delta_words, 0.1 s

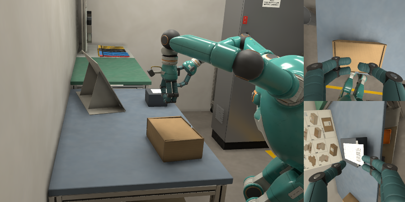R 153 433 1717, -71 70 -12, 68 72 12, 37, tips 0 -28 146, 12 26 147, -12 26 147. L 75 363 1117, 0 100 -1, -29 1 96, 13, tips 0 16 129, 12 -15 131, -12 -15 130. Base. Camera 566, 1 31 95, 100 -5 0

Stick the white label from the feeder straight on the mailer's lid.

R down 2 away 1 tipleft 1 open 1t500500500i500500500m500500500 L right 0 open 1i500500500m500500500 B500500500
